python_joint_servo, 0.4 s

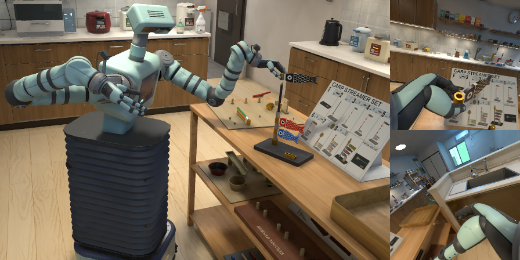R joints -65 53 100 131 128 -56 99, 296 -478 343, 72 57 -39, 53 -82 -21, 81, tips 13 -10 103, 18 89 104, 3 90 105. L joints 71 14 -3 103 35 -122 131, 670 143 301, 69 -44 -57, -56 -83 -3, 12, tips 12 -26 105, 20 -51 105, 4 -52 105. Torso joints 167. Base. Camera 748 -1523 732, -24 89 -39, 96 27 3
right.servo_j([-1.136, 0.918, 1.750, 2.282, 2.230, -0.979, 1.730])
right.gripper.move(0.081)
right.move_thumb(0.013, -0.010, 0.103)
right.move_index(0.018, 0.089, 0.104)
right.move_middle(0.003, 0.090, 0.105)
left.servo_j([1.241, 0.249, -0.049, 1.792, 0.611, -2.137, 2.281])
left.gripper.move(0.012)
left.move_thumb(0.012, -0.026, 0.105)
left.move_index(0.020, -0.051, 0.105)
left.move_middle(0.004, -0.052, 0.105)
torso.move(0.167)
base.move(0.000, 0.000, 0.000)

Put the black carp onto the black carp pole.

right.servo_j([-1.137, 0.918, 1.752, 2.283, 2.231, -0.980, 1.731])
left.servo_j([1.371, 0.206, -0.042, 1.729, 0.762, -2.237, 2.214])
left.gripper.move(0.000)
left.move_thumb(0.014, -0.049, 0.096)
left.move_index(0.018, -0.040, 0.101)
left.move_middle(0.004, -0.041, 0.100)
